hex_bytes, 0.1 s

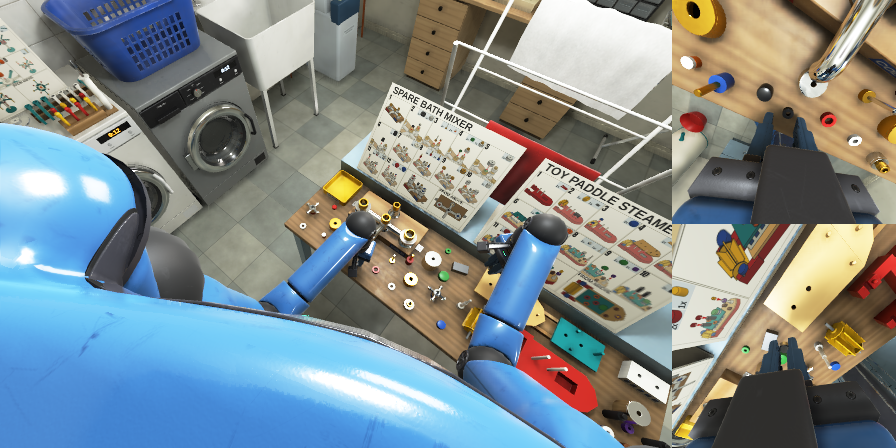R 442 750 264, 0 100 -1, 15 -1 -99, 13. L 59 825 318, -1 100 0, 93 1 -37, 31. Base. Camera 868, 0 88 47, 100 0 0

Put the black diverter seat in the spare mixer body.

74D7037F28097F7774E70801811803800800800ABC800800800
